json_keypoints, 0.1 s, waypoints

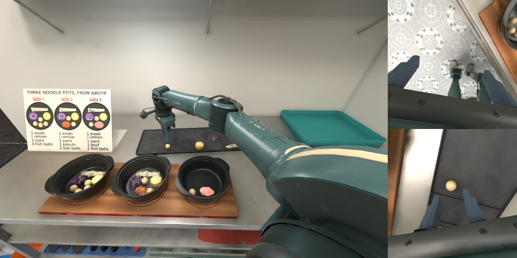R 636 -310 80, 2 0 -100, 100 -8 2, 37. L 508 259 242, 0 0 -100, 0 -100 0, 110. Base. Head -38 35. Camera 99 -54 525, 65 -51 -57, -62 -79 0
{"right": {"points": [633.4, -310.4, 200.0, 607.9, -308.1, 79.4, 664.5, -312.4, 80.7]}, "left": {"points": [507.9, 259.3, 361.9, 507.9, 194.4, 241.9, 507.9, 324.4, 241.9]}, "base": [0.0, 0.0, 0.000], "head": [-0.665, 0.609]}

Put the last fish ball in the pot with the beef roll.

{"right": {"points": [633.2, -310.8, 198.3, 608.5, -309.0, 77.5, 665.1, -313.4, 79.2]}, "left": {"points": [507.7, 259.3, 362.0, 507.7, 194.3, 242.0, 507.7, 324.3, 242.0]}, "base": [0.4, 0.1, 0.000], "head": [-0.658, 0.611]}
